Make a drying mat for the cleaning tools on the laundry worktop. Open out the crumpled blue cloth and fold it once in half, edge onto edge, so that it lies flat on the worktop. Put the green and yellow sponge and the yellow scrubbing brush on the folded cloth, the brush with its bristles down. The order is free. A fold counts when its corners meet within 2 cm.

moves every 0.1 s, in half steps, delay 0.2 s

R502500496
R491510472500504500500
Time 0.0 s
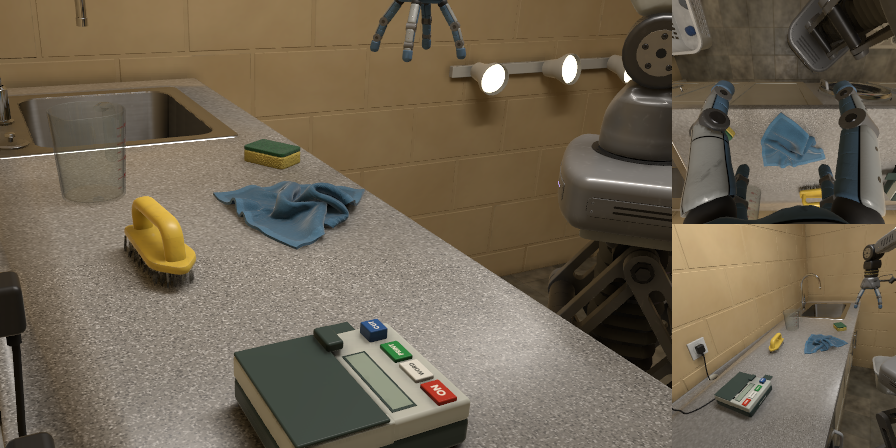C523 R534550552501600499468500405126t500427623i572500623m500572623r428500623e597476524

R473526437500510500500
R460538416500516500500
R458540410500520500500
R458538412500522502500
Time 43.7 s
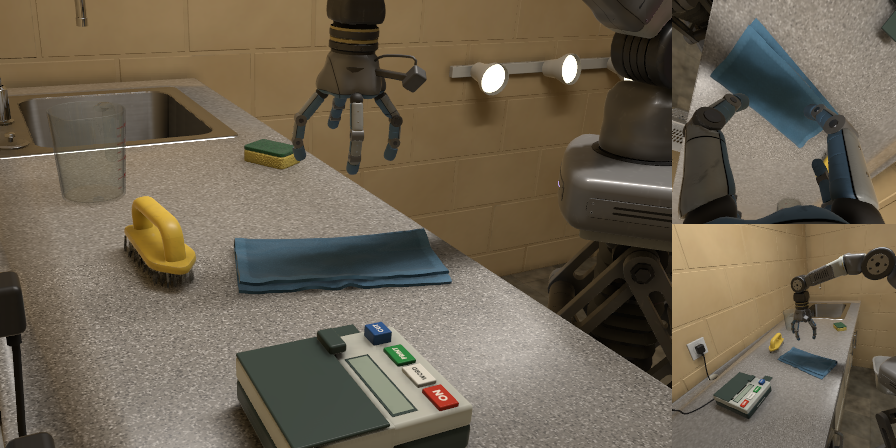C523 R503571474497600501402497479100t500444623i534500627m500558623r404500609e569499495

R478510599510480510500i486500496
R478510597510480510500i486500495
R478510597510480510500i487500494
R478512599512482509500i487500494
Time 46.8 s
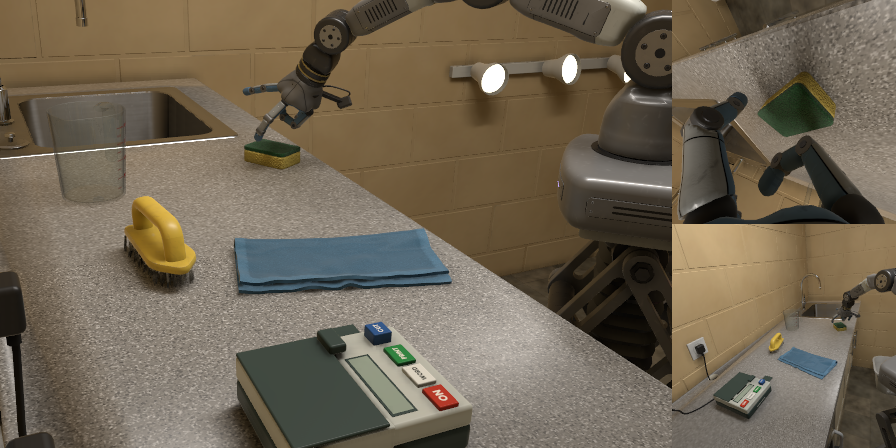C523 R475595584455585528447500415102t500442623i483500579m500558623r404500609e560519540

R506514496
R506530496
R506538496
R506538494
R508536494
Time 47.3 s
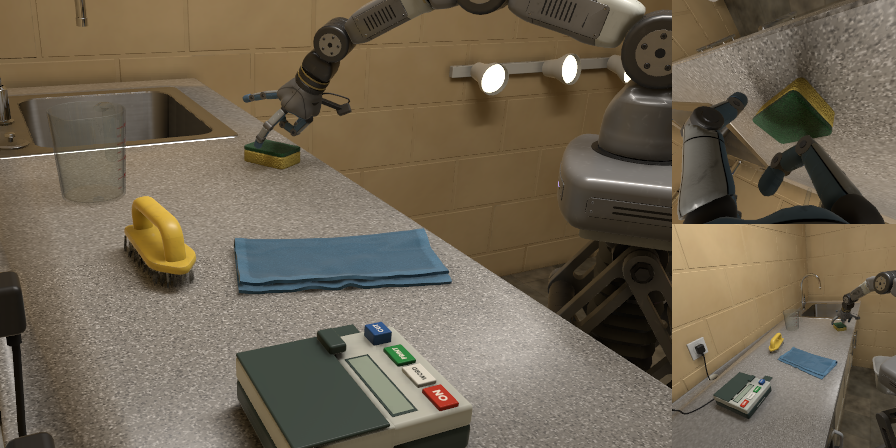C523 R475600584455585528447500415102t500442623i483500579m500558623r404500609e559523540

R508532494
R506520496
hold
hold
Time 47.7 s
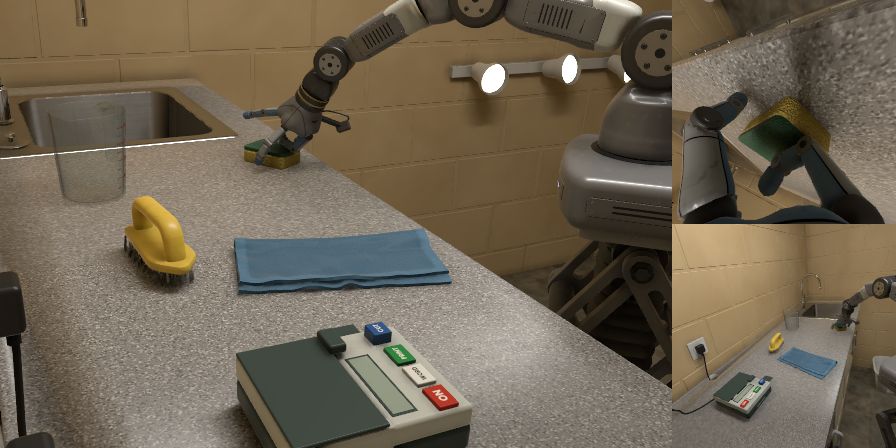C523 R475607584455585528447500415102t500442623i483500579m500558623r404500609e558527541

hold
Rt500523500m500486501
Rt500524500
Rt500520499m500486500
Rm500486499
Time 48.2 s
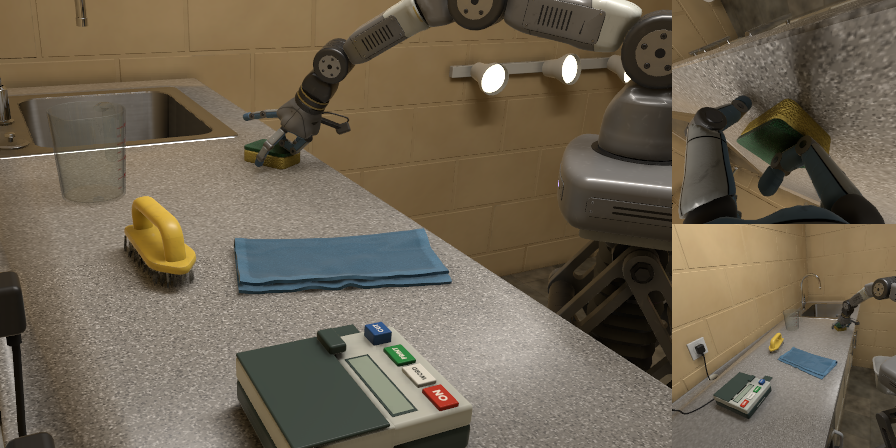C523 R475607584455585528447500415085t500454624i483500579m500552624r404500609e558527541

Rm500487499
hold
hold
hold
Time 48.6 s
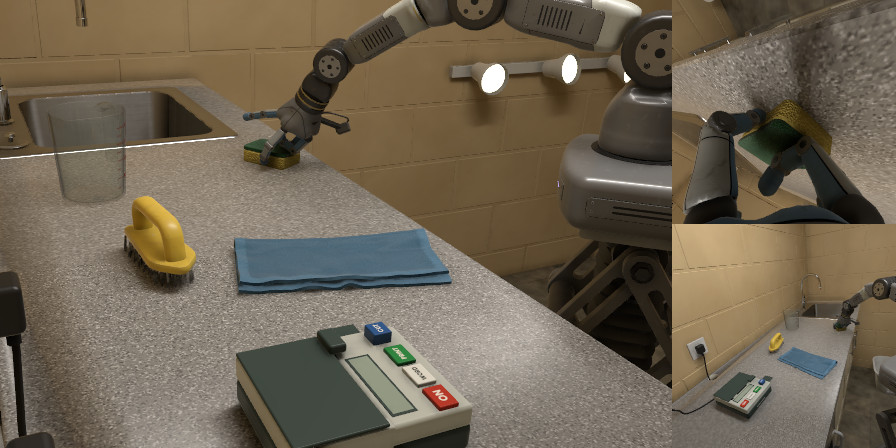C523 R475607584455585528447500415059t500465623i483500579m500537624r404500609e558527541

hold
R509458488500504500500
R513416477500508500500
R518404465498514498500
R524412453498516498500
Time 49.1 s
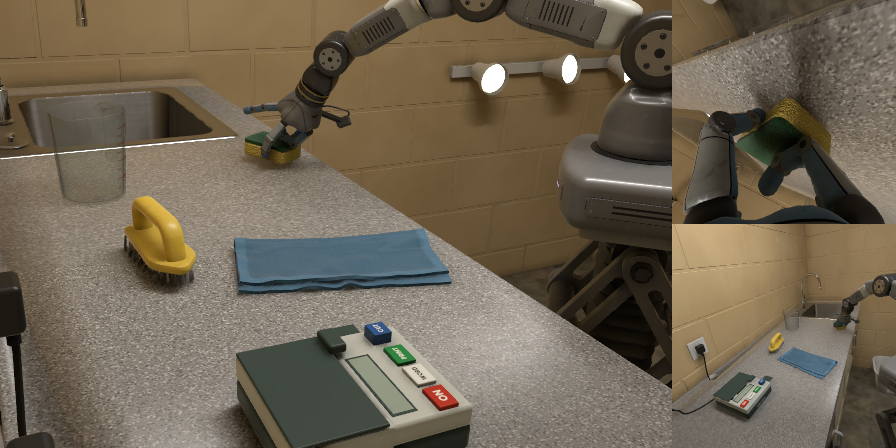C523 R475601583456585529445500416057t500465623i483500579m500536624r404500609e559524540

R531432433498518498500
R538456412498518498500
R543480400498518498500
R545494396498518498500
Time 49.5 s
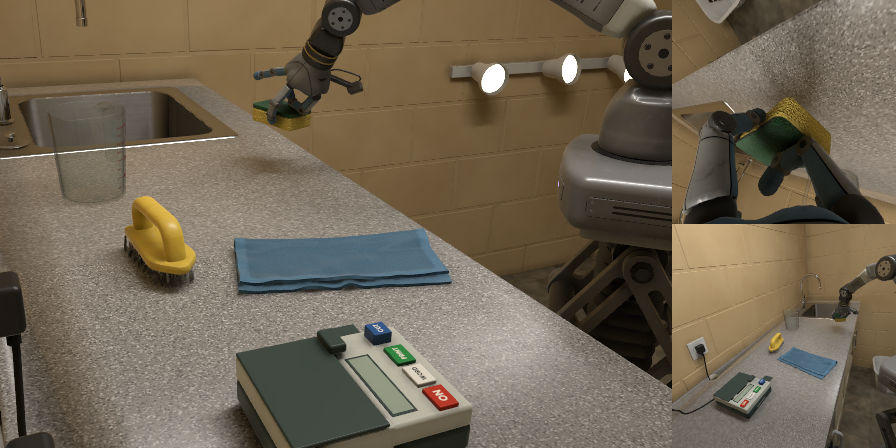C523 R481584571460586532435499424057t500465623i483500579m500536624r404500609e564507533

R545500396498518498500
R545502396498518498500
R547502396498518498500
R547502396498518498500
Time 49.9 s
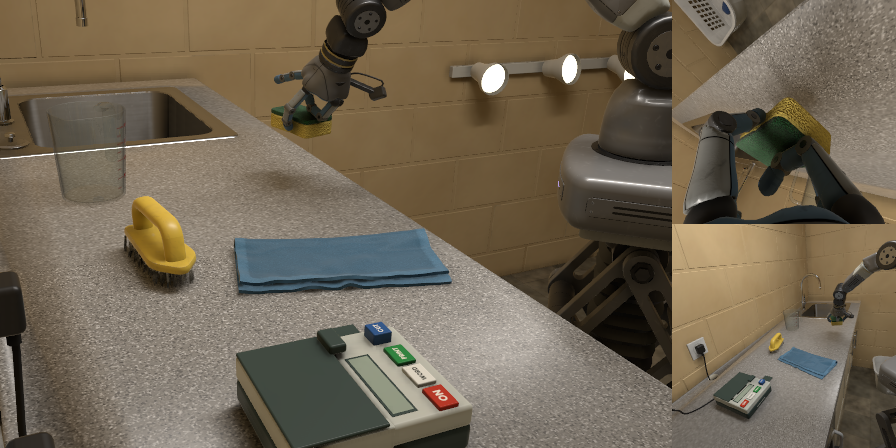C523 R491582549466587537426499433057t500465623i483500579m500536624r404500609e569496521

R547502396500520498500
R547502396500520498500
R545502396498518500500
R545502396498518500500
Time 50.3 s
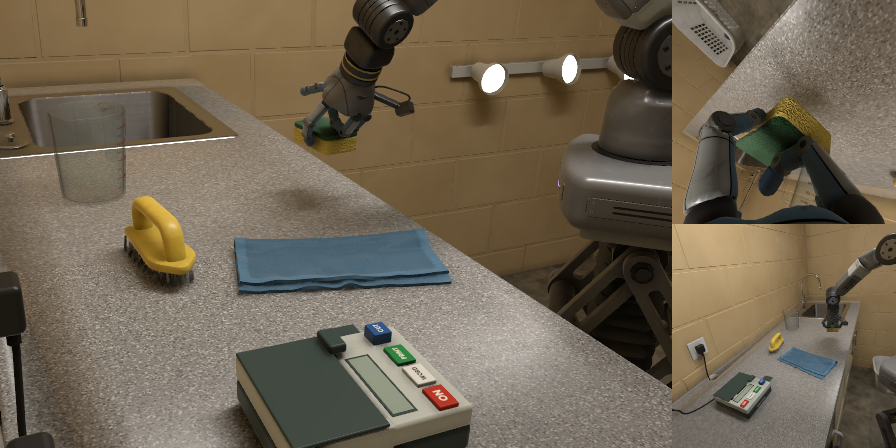C523 R502582524473587542416500446057t500465623i483500579m500536624r404500609e573491506

R545502396500518498500
R545502396500518498500
R545502396500518500500
R545502396502518500500
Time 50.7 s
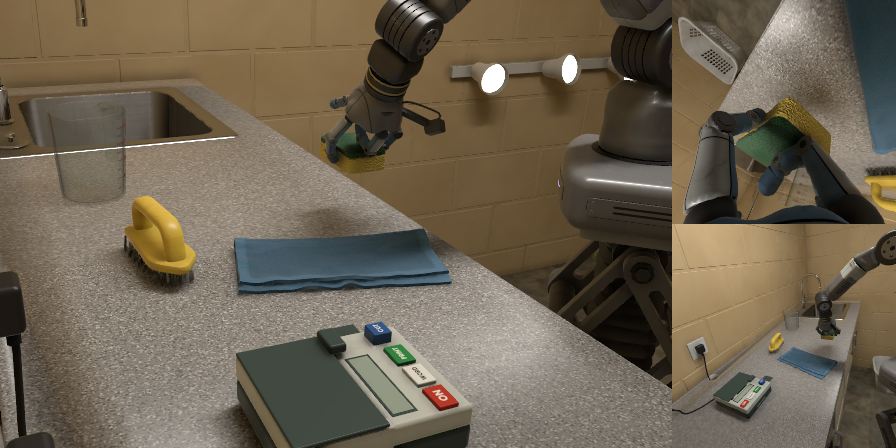C523 R511582505478587545410500456057t500465623i483500579m500536624r404500609e576491498

R545504398502516500500
R544512402502516500500
R534538418502518500500
R523568441502518500500
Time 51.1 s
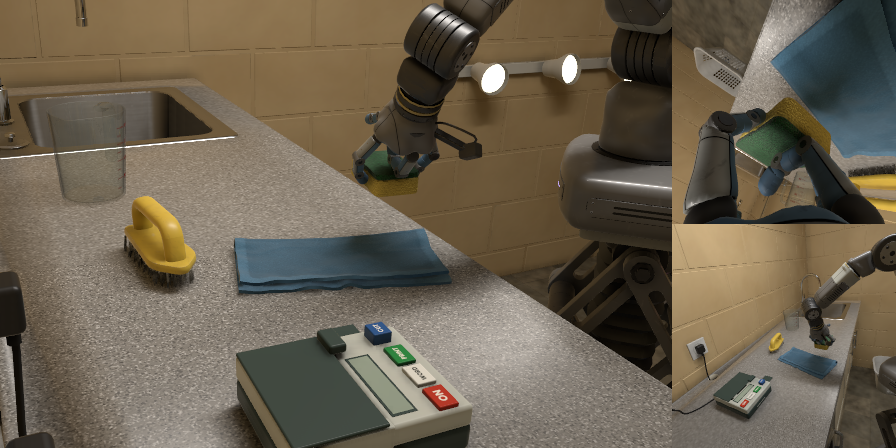C523 R521583483484586549405500468057t500465623i483500579m500536624r404500609e578494486

R512582465502516502500
R507578484500512502500
R504560492500508500500
R502540496
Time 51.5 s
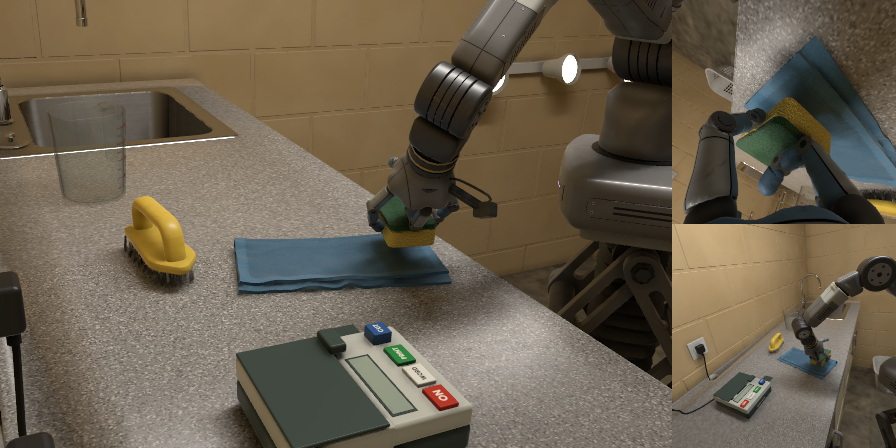C523 R526597472490585552402500481057t500465623i483500579m500536624r404500609e575506475

R502520498
hold
hold
hold
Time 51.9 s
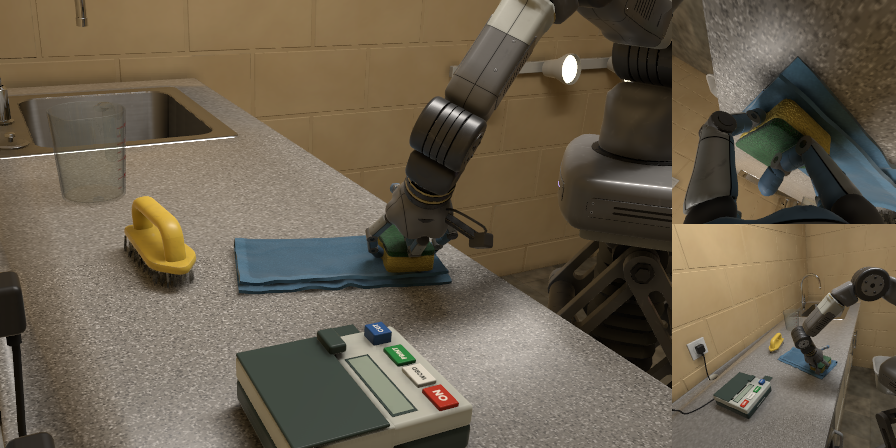C523 R526605472491585552401500483057t500465623i483500579m500536624r404500609e573512473

hold
hold
R500504498
hold
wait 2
